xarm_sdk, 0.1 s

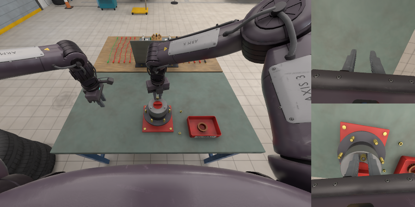R 523 -10 183, 0 -1 -100, 24 -97 0, 19. L 479 288 193, 0 0 -100, -100 -9 0, 30. Base. Head 0 55. Camera 129 2 686, 57 0 -82, 0 -100 0
right.set_servo_cartesian([522.8, -10.2, 182.6, 179.7, 0.3, 13.9])
right.set_gripper_position(147)
left.set_servo_cartesian([478.7, 287.7, 192.8, -180.0, 0.0, -84.9])
left.set_gripper_position(233)
base.move(0.0, 0.0, 0.0)
head.move(-0.1, 55.1)

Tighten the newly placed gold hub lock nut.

right.set_servo_cartesian([522.1, -9.9, 182.5, 179.8, 0.3, 42.4])
left.set_servo_cartesian([478.8, 287.7, 192.7, -180.0, 0.0, -84.9])
base.move(0.0, 0.1, 0.0)
head.move(0.1, 55.1)
